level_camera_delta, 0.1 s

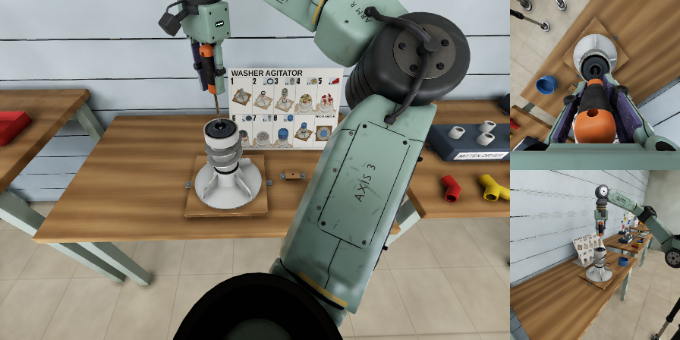R -92 234 467, 0 100 0, -72 0 69, 29. Base. Head 2 49. Camera 608, 0 75 66, 100 0 0

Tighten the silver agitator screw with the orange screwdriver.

R499502501500557500472 B500500500
